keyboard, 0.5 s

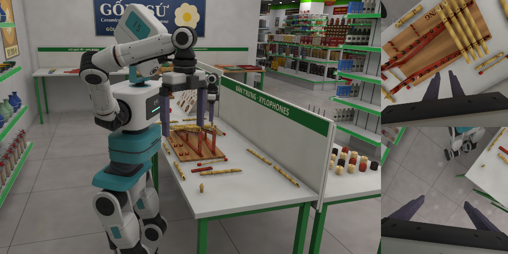R -14 292 878, 0 100 0, 73 0 69, 128. L 143 562 1871, 0 100 1, 15 -1 99, 28. Base. Camera 739, 1 31 95, 100 -2 0

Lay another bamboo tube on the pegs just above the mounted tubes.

L> d111 f26 s75 i1 e24
